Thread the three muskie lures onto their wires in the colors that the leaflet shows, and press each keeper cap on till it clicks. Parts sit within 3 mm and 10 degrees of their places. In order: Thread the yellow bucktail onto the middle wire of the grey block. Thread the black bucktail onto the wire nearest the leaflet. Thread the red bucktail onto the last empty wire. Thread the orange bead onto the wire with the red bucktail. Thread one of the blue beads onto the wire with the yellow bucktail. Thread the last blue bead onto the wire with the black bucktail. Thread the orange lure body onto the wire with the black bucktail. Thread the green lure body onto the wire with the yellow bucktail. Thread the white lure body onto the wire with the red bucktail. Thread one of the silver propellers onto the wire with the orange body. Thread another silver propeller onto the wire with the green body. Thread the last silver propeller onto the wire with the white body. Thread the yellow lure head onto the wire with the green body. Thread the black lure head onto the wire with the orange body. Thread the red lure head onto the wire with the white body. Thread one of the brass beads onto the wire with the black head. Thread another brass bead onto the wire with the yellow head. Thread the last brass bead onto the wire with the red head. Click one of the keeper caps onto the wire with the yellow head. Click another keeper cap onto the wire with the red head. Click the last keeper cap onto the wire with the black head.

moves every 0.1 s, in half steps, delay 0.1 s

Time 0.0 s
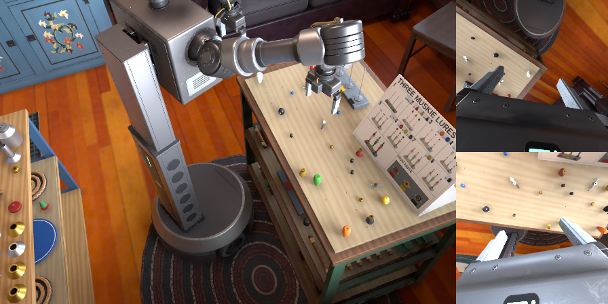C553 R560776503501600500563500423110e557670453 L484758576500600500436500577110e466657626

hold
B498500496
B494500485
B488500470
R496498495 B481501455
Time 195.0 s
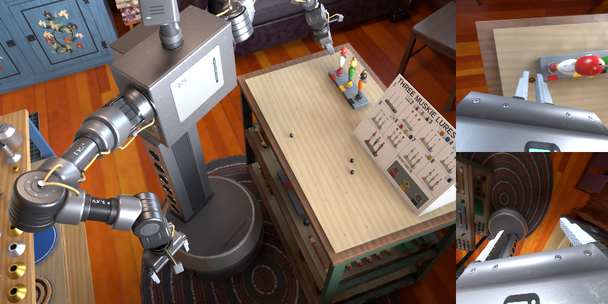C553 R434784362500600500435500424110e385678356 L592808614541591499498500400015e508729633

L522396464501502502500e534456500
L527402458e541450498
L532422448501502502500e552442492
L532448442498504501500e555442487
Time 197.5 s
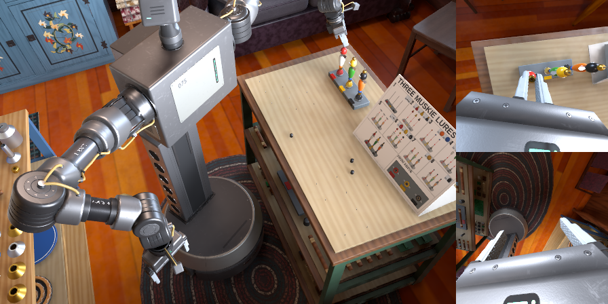C553 R434784362500600500435500424110e385678356 L601791599540591497496499400015e521716631

L500516500
L500514500
L500510500
L500506500501500502513
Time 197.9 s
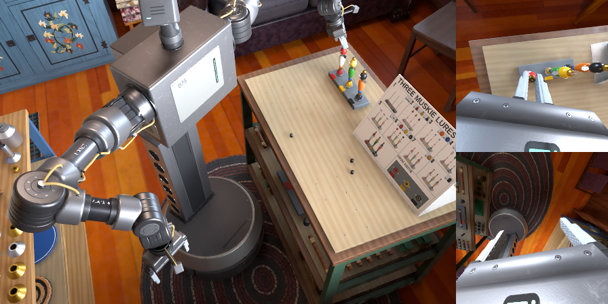C553 R434784362500600500435500424110e385678356 L601794599540591497496499400015e522716630

L500504500
hold
hold
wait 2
L500492500
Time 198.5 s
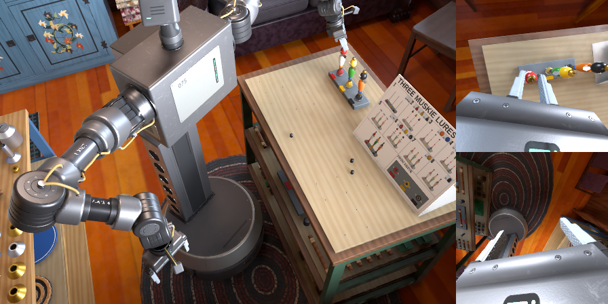C553 R434784362500600500435500424110e385678356 L601794599540592498496499400028e522716630

L498484501
L487476500
L475470495
L459474469e483498505
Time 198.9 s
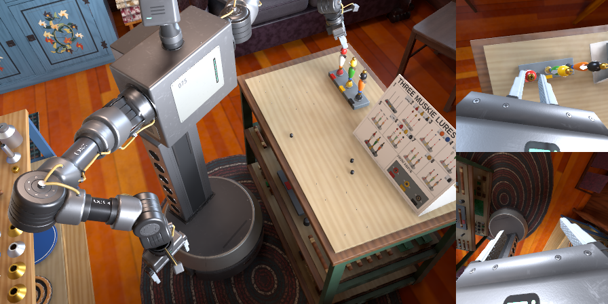C553 R434784362500600500435500424110e385678356 L599790599540592497496499400028e520715631

L454482437502498499497e501502502
L468500409
L489518395
L501528387
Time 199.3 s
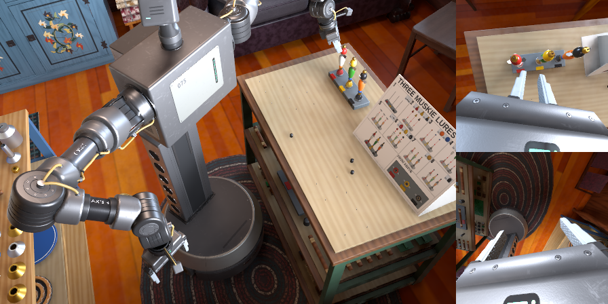C553 R434784362500600500435500424110e385678356 L592789582540591499497500400025e526715629

L502528391
L500526389498500501500
L498526390
L500526389
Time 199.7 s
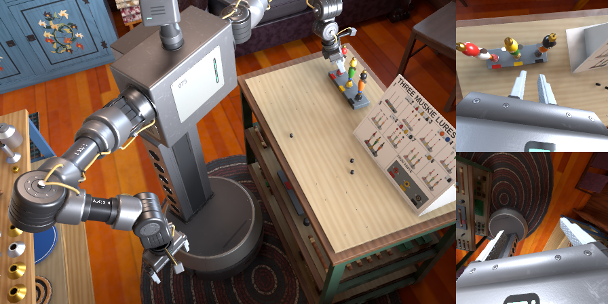C553 R434784362500600499435500424110e385678356 L592795559540592498497499400025e547715616

L502526389500498500500
L502526389e602508389
L502526389e592510382
L502524389e583504376
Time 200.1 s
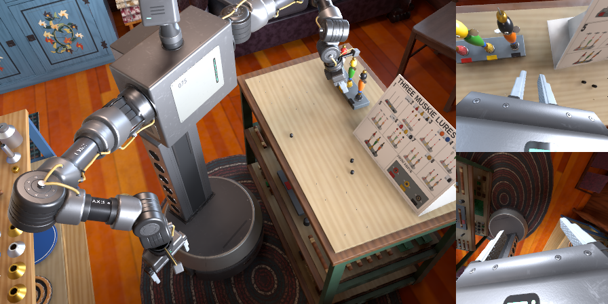C553 R434784362500600500435500424110e385678356 L592800536540591499498499400025e568717594

L498528390e572496367
L500524389e564480355
Re498504499 L500524391e550482355
L501522393502498499500e538496363
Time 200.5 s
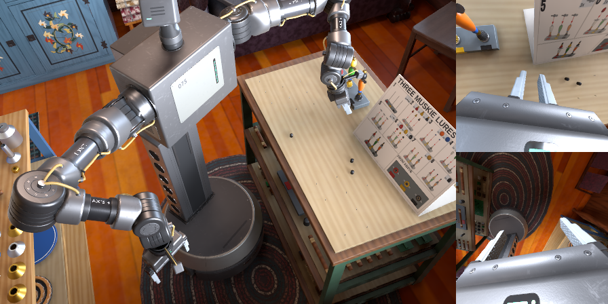C553 R434785362500600500435500424110e384679357 L592806513541591499498500400025e581715565

L498524392e525508371
L499532394e514522381
L500528398e505520394
L500528412e498522411
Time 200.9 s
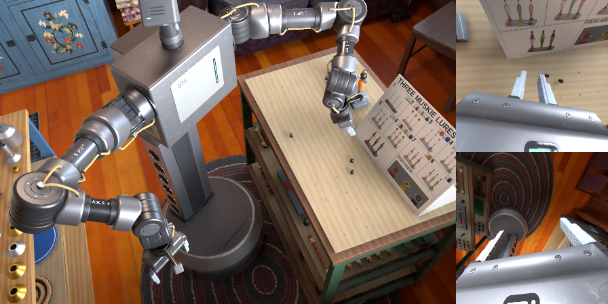C553 R434784362500600500435500424110e385678356 L591812491540592500499501400025e584718539

L499528429e495520428
L498534440
L501534441
L501536441
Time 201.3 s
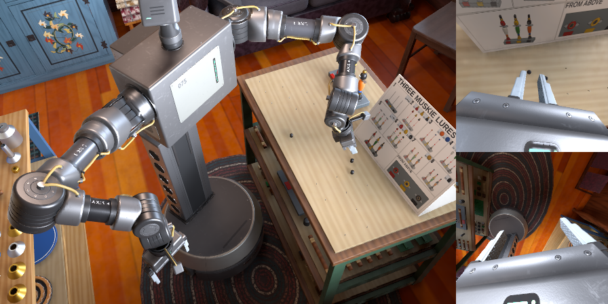C553 R434784362500600500435500424110e385678356 L591819477540592500499501400025e582723525

L500536444
L500538458
L500538473
L500528492
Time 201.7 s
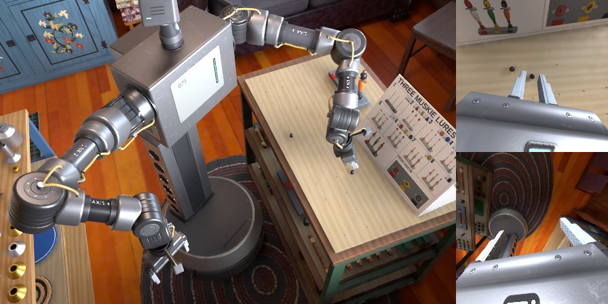C553 R434784362500600500435500424110e385678356 L591827468540592500499501400025e579729516

L499514498
L501506502
hold
hold
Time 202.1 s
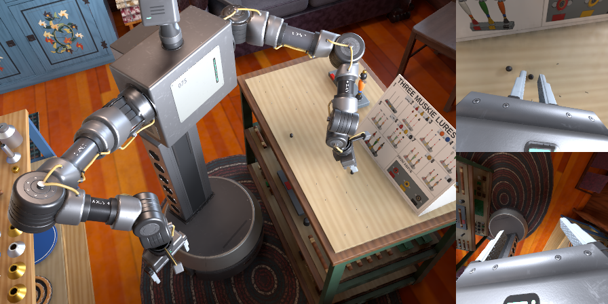C553 R434784362500600500435500424110e385678356 L591829468540591500499500400025e579730516

hold
L500514500
L500532500
L500540500
L500536500
